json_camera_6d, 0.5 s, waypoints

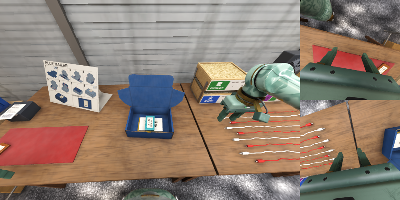R 333 80 436, 0 68 73, -100 2 -1, 44. L -555 274 360, 1 69 72, -100 5 -3, 76. Base. Head 0 46. Camera 566, 0 -69 -72
{"right": {"position": [0.333, 0.080, 0.436], "rotation": [0.020, 0.731, -0.682, -1.000, 0.017, -0.011], "gripper": 0.044}, "left": {"position": [-0.555, 0.274, 0.360], "rotation": [0.061, 0.719, -0.692, -0.998, 0.053, -0.032], "gripper": 0.076}, "base": [0.000, 0.000, 0.000], "head": [0.001, 0.802]}

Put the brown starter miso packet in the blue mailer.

{"right": {"position": [0.334, 0.079, 0.437], "rotation": [0.020, 0.731, -0.682, -1.000, 0.017, -0.011], "gripper": 0.044}, "left": {"position": [-0.679, 0.327, 0.328], "rotation": [0.097, 0.718, -0.690, -0.995, 0.074, -0.063], "gripper": 0.076}, "base": [0.000, 0.000, 0.000], "head": [0.001, 0.802]}
